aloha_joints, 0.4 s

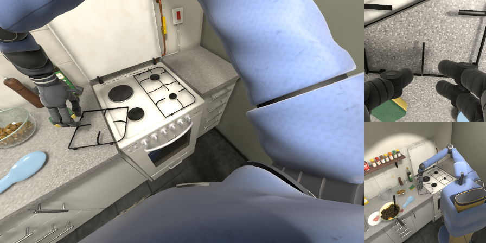R joints 119 -6 -104 102 -56 23 29, 555 341 94, -3 18 -98, -99 9 5, 31, tips 0 -27 176, 15 26 178, -15 26 178. Torso joints 589. Base. Camera 126 -20 514, 55 -15 -82, -27 -96 0
[2.077, -0.106, -1.818, 1.777, -0.973, 0.393, 0.508, 0.20, 0.000, -0.027, 0.176, 0.015, 0.026, 0.178, -0.015, 0.026, 0.178, 0.589, 0.000, 0.000, 0.000]

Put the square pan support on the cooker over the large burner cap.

[2.057, -0.097, -1.825, 1.788, -0.964, 0.368, 0.515, 0.20, 0.000, -0.028, 0.176, 0.015, 0.026, 0.178, -0.015, 0.026, 0.178, 0.589, 0.000, 0.000, 0.000]
